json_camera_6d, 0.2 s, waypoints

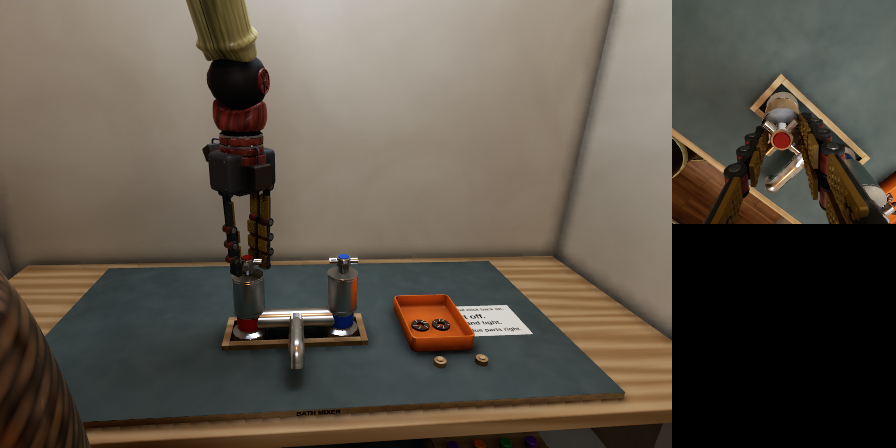R -145 57 676, -3 94 35, 63 -26 73, 35. Base. Camera 448, 3 -94 -34
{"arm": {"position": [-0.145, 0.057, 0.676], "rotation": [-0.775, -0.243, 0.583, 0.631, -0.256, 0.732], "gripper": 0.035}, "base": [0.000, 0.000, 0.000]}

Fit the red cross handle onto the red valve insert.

{"arm": {"position": [-0.146, 0.074, 0.680], "rotation": [-0.775, -0.243, 0.583, 0.631, -0.257, 0.732], "gripper": 0.000}, "base": [0.000, 0.000, 0.000]}
